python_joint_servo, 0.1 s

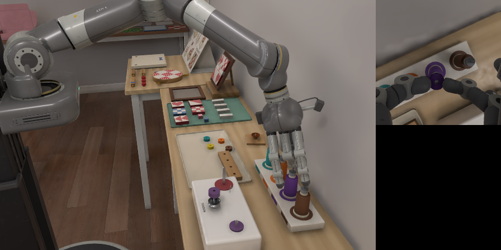R joints -8 69 -63 80 55 59 44, 702 -362 992, 24 -23 -94, -60 -80 4, 16, tips 0 -23 158, 30 96 176, 0 16 160, -30 94 176. Torso joints 870. Base. Camera 240 -997 1485, 23 86 -46, 96 -28 -4
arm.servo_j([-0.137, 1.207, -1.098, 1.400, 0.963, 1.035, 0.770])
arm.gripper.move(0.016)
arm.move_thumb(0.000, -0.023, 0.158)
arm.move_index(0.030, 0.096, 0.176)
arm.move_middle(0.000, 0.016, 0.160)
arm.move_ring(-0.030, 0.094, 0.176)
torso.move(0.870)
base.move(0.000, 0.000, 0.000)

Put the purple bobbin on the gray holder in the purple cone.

arm.servo_j([-0.134, 1.209, -1.095, 1.401, 0.967, 1.031, 0.766])
arm.gripper.move(0.002)
arm.move_thumb(0.000, -0.015, 0.154)
arm.move_index(0.030, 0.095, 0.176)
arm.move_middle(0.000, 0.005, 0.154)
